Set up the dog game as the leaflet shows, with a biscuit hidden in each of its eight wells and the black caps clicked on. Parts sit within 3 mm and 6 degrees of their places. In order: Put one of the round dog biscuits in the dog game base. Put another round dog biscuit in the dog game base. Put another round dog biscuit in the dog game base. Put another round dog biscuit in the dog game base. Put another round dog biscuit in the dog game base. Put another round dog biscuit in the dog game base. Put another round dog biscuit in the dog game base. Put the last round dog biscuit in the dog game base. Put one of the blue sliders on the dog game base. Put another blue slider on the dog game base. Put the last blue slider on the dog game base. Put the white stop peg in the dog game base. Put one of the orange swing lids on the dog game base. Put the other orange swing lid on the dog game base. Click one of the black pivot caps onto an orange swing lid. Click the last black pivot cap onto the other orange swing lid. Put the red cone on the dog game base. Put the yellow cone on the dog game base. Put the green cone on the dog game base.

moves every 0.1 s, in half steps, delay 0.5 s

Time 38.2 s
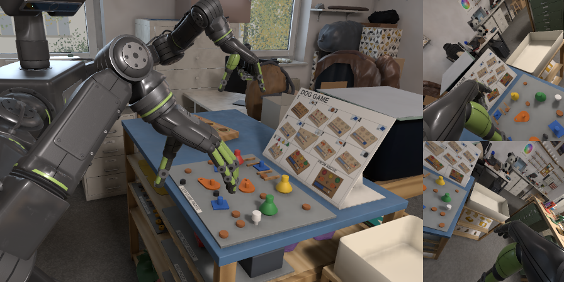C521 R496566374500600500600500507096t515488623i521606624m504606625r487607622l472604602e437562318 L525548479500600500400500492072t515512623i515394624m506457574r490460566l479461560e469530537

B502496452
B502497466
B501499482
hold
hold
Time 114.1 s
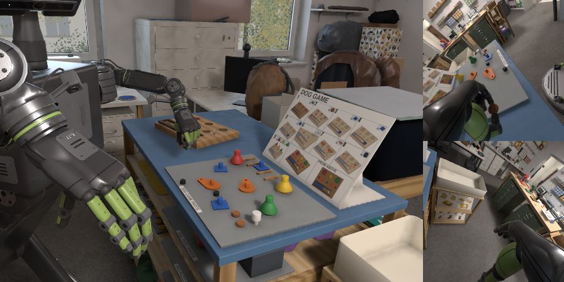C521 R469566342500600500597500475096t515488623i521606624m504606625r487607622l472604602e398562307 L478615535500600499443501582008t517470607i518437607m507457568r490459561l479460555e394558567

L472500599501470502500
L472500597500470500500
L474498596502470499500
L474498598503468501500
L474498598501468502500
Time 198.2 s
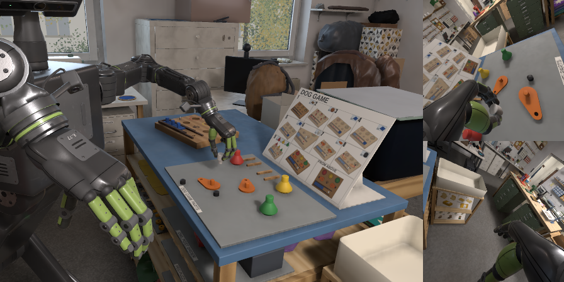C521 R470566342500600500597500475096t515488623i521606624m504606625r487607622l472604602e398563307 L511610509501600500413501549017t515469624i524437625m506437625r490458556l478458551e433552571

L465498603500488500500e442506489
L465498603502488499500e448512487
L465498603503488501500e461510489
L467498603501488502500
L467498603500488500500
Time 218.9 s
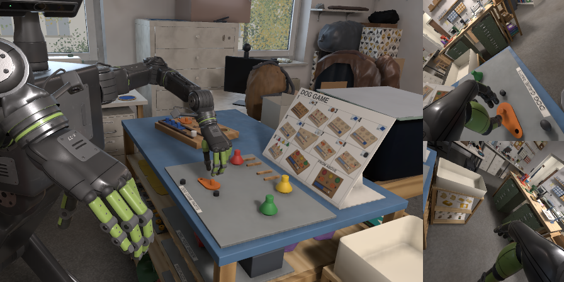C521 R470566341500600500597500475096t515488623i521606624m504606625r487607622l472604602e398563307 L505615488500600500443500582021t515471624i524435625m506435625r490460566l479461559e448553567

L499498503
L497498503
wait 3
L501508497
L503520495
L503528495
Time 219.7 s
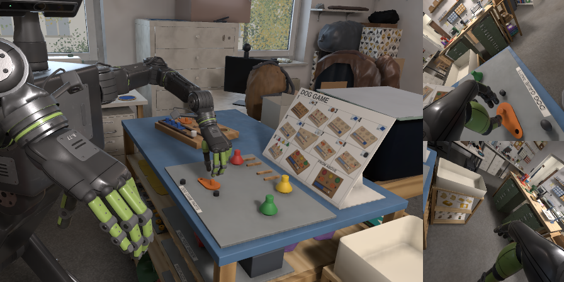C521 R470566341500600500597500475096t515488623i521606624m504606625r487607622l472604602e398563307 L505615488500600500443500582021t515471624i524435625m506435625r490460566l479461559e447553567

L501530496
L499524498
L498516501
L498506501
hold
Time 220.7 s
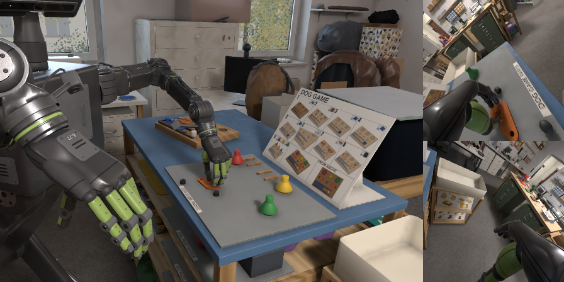C521 R470566341500600500597500475096t515488623i521606624m504606625r487607622l472604602e398563307 L506623487500600500443500582021t515471624i524435625m506435625r490460566l479461559e450554566

Lt500496500i500505500m500505500
Lt500496500i500505500m500505500
L500500500t500499500i500501500m500501500
Lt500494498i499502499m500502498
Lt501489496i499504498m500504497r500500497l500500497
Lt501489496l501500497
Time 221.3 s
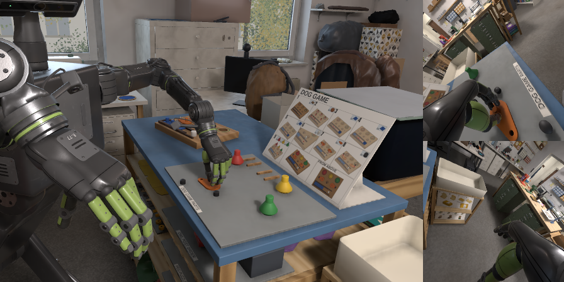C521 R470566341500600500597500475096t515488623i521606624m504606625r487607622l472604602e398563307 L506623487500600500443500582009t515465625i524442626m506441625r490460566l479461559e450554566

Li499505498m499506498r500500497
L498498501r500500497l501499498
Ll501499498
Lt501490497m500505498r500500497l500500498
Lr500500497l500500498
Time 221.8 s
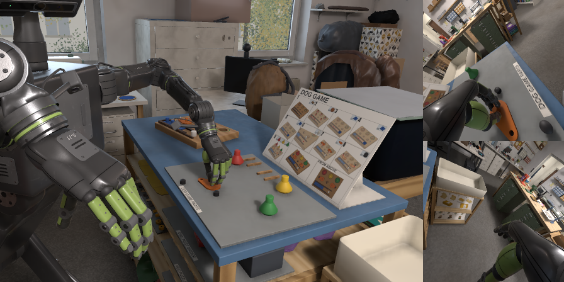C521 R470566341500600500597500475096t515488623i521606624m504606625r487607622l472604602e398563307 L506623487500600500443500582006t515464624i524443625m507443625r490460563l479461557e450554566

L498494501
L498478501r500499498l500499498
L499458504500498500500
L501440525500490500500
L503434549500484500500r499499499l500499499
L505454576500476500500
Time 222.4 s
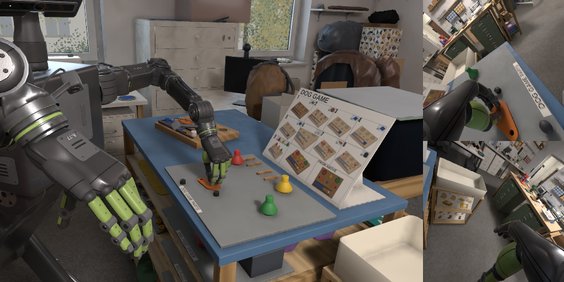C521 R470566341500600500597500475096t515488623i521606624m504606625r487607622l472604602e398563307 L506623487500600500443500582005t515464624i524444625m506443625r491460559l479460554e450554566

L509480596501468502500
L510494606501464502500t500490497r500499499e428514512
L510498606500464500500e432518509
L510498606500464500500e440518504
L510498604502464499500
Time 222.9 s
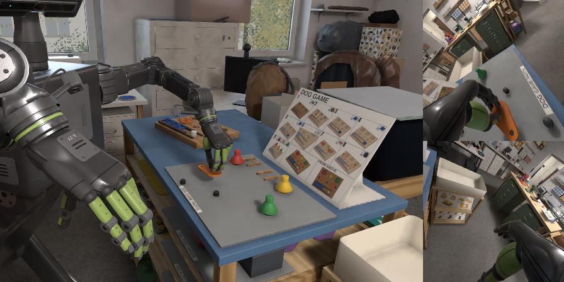C521 R470566341500600500597500475096t515488623i521606624m504606625r487607622l472604602e398563307 L506610494500600500436500577005t515464624i524444625m506443625r490459557l479459552e439554569

L510498604502466499500
L510500604500466500500
L511498603500464500500
L512498605503464501500e483506499
L510498606502464499500e485510498
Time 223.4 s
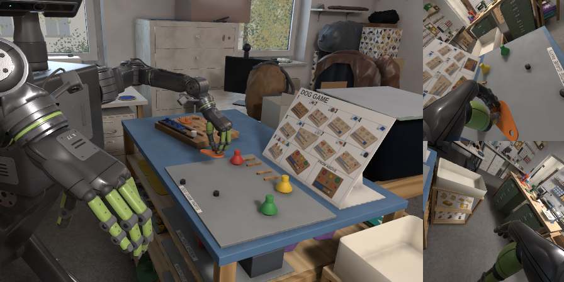C521 R470566342500600500597500475096t515488623i521606624m504606625r487607622l472604602e398562307 L509609523500600499414500551005t515464624i524444625m506443625r490458556l478459551e421558572

L510498604502464499500e489504499
L511498603502466499500e500498500
L511498603500466500500e504496501
L511498603500464500500e511498501
L511496601502464499500e517498501
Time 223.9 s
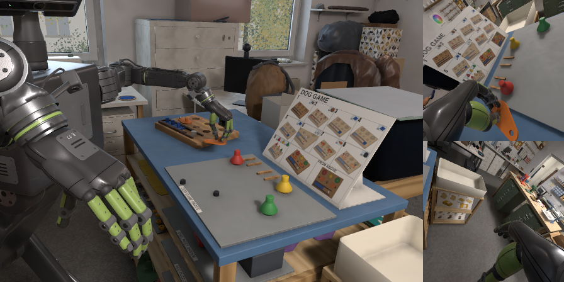C521 R469566342500600500597500475096t515488623i521606624m504606625r487607622l472604602e398563307 L512609553500600499402500519005t515464624i524444625m506443625r490458556l478459551e414559571

L511498595502466499500e523498501
L510502585502470499500
L506508559502480499500
L503512530502490499500
L501508510502496499500
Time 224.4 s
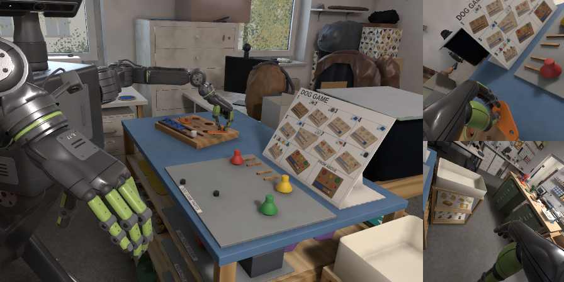C521 R469566342500600500597500475096t515488623i521606624m504606625r487607622l472604602e398563307 L515609582500600499401500486005t515464624i524444625m506443625r490458556l478459551e417559571

hold
hold
hold
hold
hold
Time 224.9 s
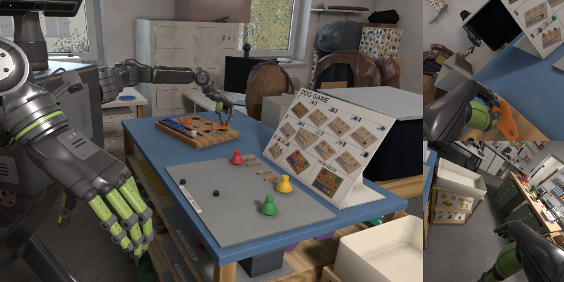C521 R470566342500600500597500475096t515488623i521606624m504606625r487607622l472604602e398563307 L516611599500600499406500467005t515464624i524444625m506443625r490458556l478459551e421558572

L499496496
hold
hold
L501498497
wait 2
L499500496
L499504496
L499506498501500502500
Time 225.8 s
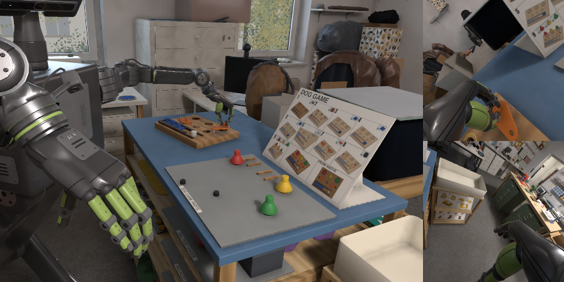C521 R470566342500600500597500475096t515488623i521606624m504606625r487607622l472604602e398563307 L516611599500600500406500466005t515464624i524444625m506443625r490458556l478459551e421558572

L499506498
L499508498
L499512498
L499514498
L499514498
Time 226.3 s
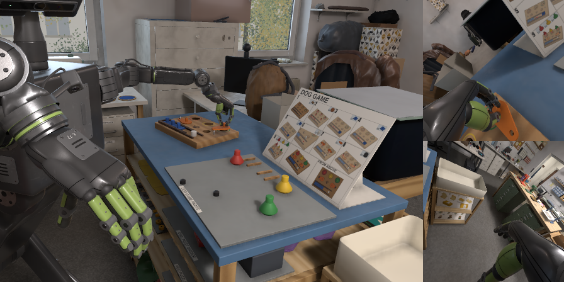C521 R470566342500600500597500475096t515488623i521606624m504606625r487607622l472604602e398563307 L516612598500600500406500466005t515464624i524444625m506443625r490458556l478459551e421557572

L499510498
L499506498
hold
hold
L499498498
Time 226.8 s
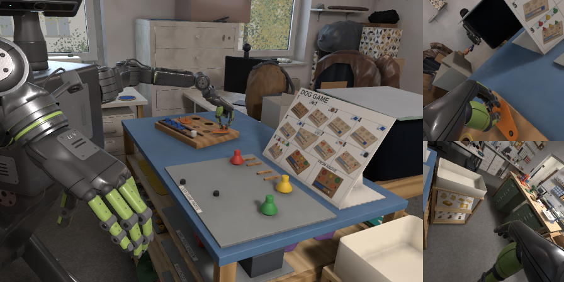C521 R470566342500600500597500475096t515488623i521606624m504606625r487607622l472604602e398563307 L516616598500600500406500466005t515464624i524444625m506443625r490458556l478459551e422557572

hold
L498498501
L494498506t501492498i499503499m500504498r500499500
L487498512t501493498
L480498517t500494498r500500501l500500501
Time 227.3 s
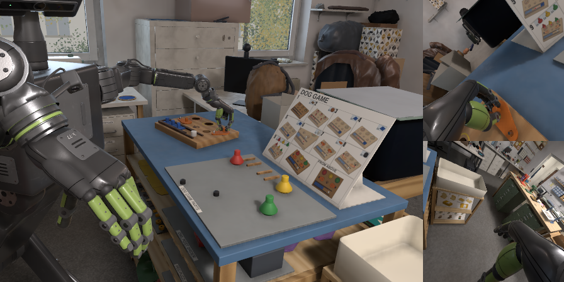C521 R470566342500600500597500475096t515488623i521606624m504606625r487607622l472604602e398563307 L516617598500600500406500466005t515464624i524444625m506443625r490458556l478459551e422557572

L474498519m500503499
L471498515t498495499i499504499m500502499r500501502l500501502
L468498512t497496499
L466498506r500500502
L465496501t498497499m500501500l501500501e465512496
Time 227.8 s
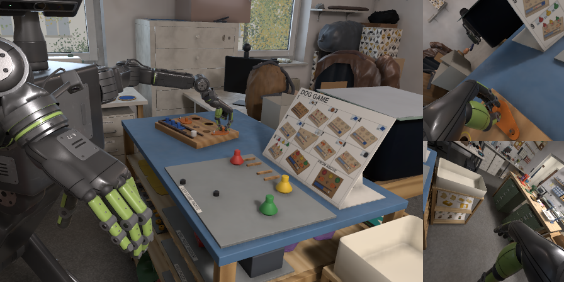C521 R470566342500600500597500475096t515488623i521606624m504606625r487607622l472604602e398563307 L515617600500600500406500466006t516464624i524443625m506444625r490457556l478458551e420558572

L465496494
L467498489t500497499m500498501
L470498484
L475496481r500501501
L482496483
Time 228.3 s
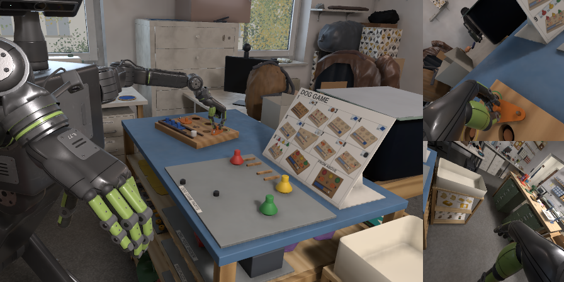C521 R470566342500600500597500475096t515488623i521606624m504606625r487607622l472604602e398563307 L507618604500600500406500466005t515463624i524440626m506445624r490458559l478459553e413559571

L488498487
hold
L501498497
hold
hold
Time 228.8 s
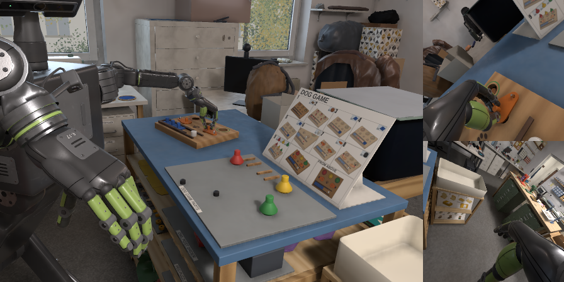C521 R469566342500600500597500475096t515488623i521606624m504606625r487607622l472604602e398563307 L498617602500600500406500466006t515464624i524441626m506444625r490459560l479459554e405560570

hold
Lt500498499i500503499
Lt500499500i500499500
Lt500502500i500498500m500498500
Lt500504500i500495500m500495500
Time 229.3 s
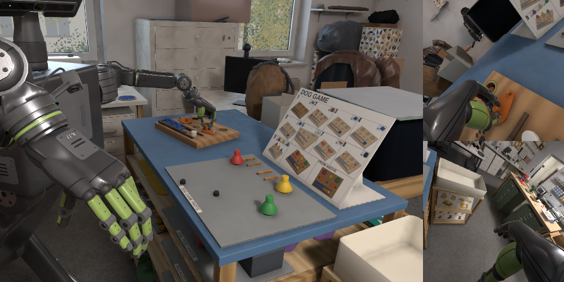C521 R469566342500600500597500475096t515488623i521606624m504606625r487607622l472604602e398563307 L497618601500600500406500466006t515464624i524442626m506444625r490459560l479459554e404560570

Lt500507500i500493500m500492500r500500501l500501501
Lt500505500i500495500r500500502l500501503
Lr500500503l500502503
Li500500499
L499490498r500500502l500500502
L499478498r500500502
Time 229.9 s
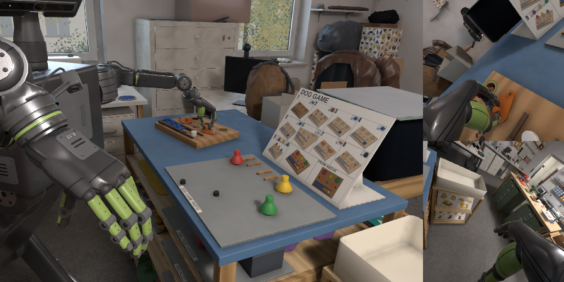C521 R469566342500600500597500475096t515488623i521606624m504606625r487607622l472604602e398563307 L497617601500600500406500466015t515469624i524437626m506439625r490459561l479460554e404560570

L501466491
L505458477r500501502l501500501
L507464468
L506476471
L505488482
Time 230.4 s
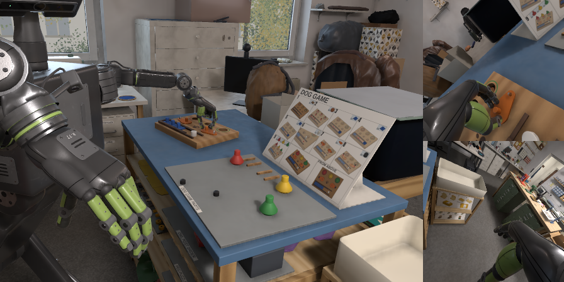C521 R469566342500600500597500475096t515488623i521606624m504606625r487607622l472604602e398563307 L497615601500600500406500466021t515471624i524435625m506435625r490459564l478461558e404560570

L502494493
hold
hold
Li500500501
Lt500504501i500494502m500504498
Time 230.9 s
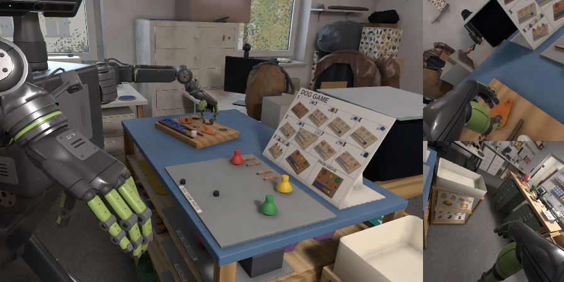C521 R469566342500600500597500475096t515488623i521606624m504606625r487607622l472604602e398563307 L499608595500600500406500466021t515471624i524435625m506435625r490460566l479461559e403558570

Lt499516502i497481503m499515486
Lt500530501i496470501m499522467
Lt500534498i493469497m500517460
Lt500525496i494479495m501504470
Lt500513497i495490497m501500485
hold
Lm500500495
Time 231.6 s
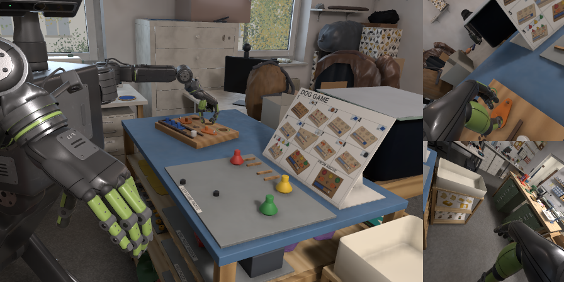C521 R469566342500600500597500475096t515488623i521606624m504606625r487607622l472604602e398563307 L499608595500600500406500466032t515481626i523422628m505446616r490460566l479461559e403558570

hold
hold
L502486487500504500500t500489501i500516500
L503476470500508500500i500517498
L504480438500518500500t500487500i500515494e493506498
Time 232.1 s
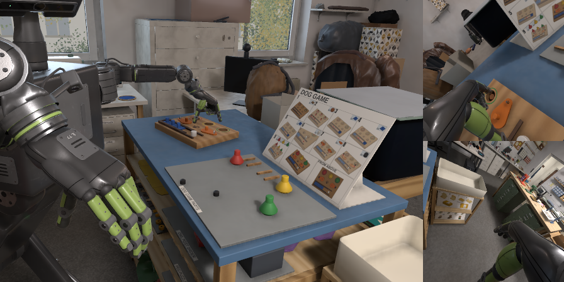C521 R469566342500600500597500475096t515488623i521606624m504606625r487607622l472604602e398563307 L499608595500600500406500466071t515512623i515395624m506457578r490460566l479461559e403558570

L505490410500526500500t500490496i501514484e489506497
L507496397500530500500t500488489i501512486e496500499
L508498393500530500500t501488484i501510491e500502500
L508498393500530500500t501490487i501509498
L508498393498532501500t501488492i501505499
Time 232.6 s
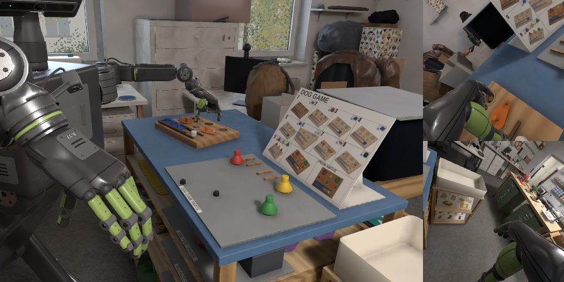C521 R469566342500600500597500475096t515488623i521606624m504606625r487607622l472604602e398563307 L499605591500600500404500471053t515502624i515411623m506457574r490460566l479461559e402558570

L508500393498532501500t501490497i501504500
L509498395500530500500t500500499i501503499r500500499e529500506
L509498395500530500500t499503500i500504499m500500498r500500498l500500498e533504506
L509498395498530501500t500499500i500501500m501500500r499500500l500500501
L508498393498530501500m500500501l500500501
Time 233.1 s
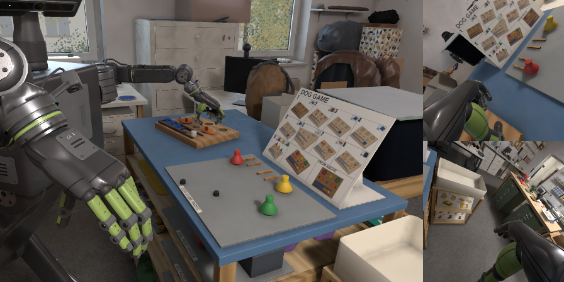C521 R469566342500600500597500475096t515488623i521606624m504606625r487607622l472604602e398563307 L501604562500600501400500499025t516484608i517429608m506457574r490460566l479461559e403558570

L508500393498532501500t501495500i500499501r500500501
L509498395500532500500t500499500i500501500m499500500
L507498395500530500500t501498500i500499500
L507498395497530499500
L507500395497530499500t500499500m501500500
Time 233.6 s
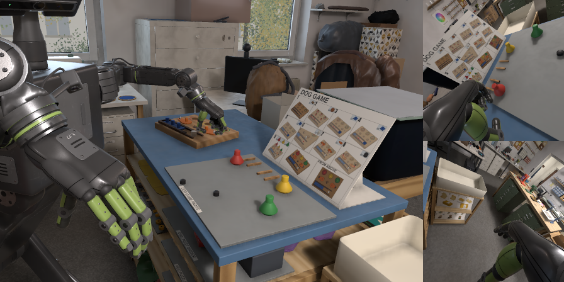C521 R469566342500600500597500475096t515488623i521606624m504606625r487607622l472604602e398562307 L504604533500600500404500528018t516478607i517433607m506457573r490460565l479461559e414556571

L507500395500530500500
L509500395500530500500
L507512397500530500500
L507528408498526501500
L503552436497518499500e564504469
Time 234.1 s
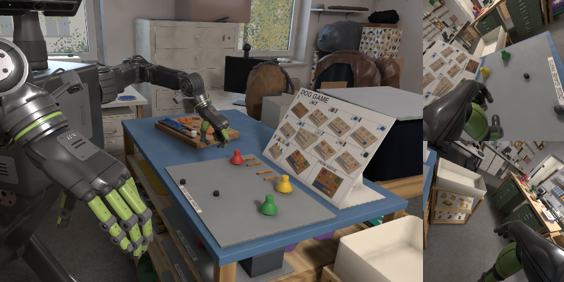C521 R470566341500600500597500475096t515488623i521606624m504606625r487607622l472604602e398562307 L506604504500600500416500555015t517475607i517432608m506457574r490460566l479461560e435553570

L501570468499510498500e539508477
L499560490
L498540501
L497518503
hold
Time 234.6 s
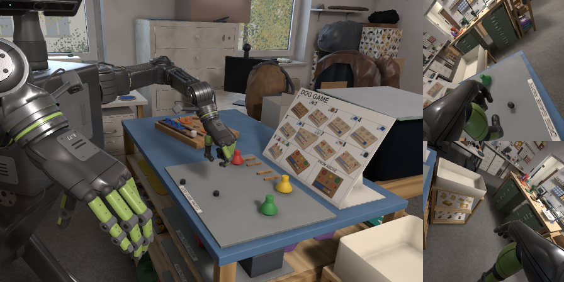C521 R470566341500600500597500475096t515488623i521606624m504606625r487607622l472604602e398562307 L509609476499600500434499575015t517474607i517432608m507457574r490460566l479461560e460553561

hold
L498498501
hold
hold
L499498503
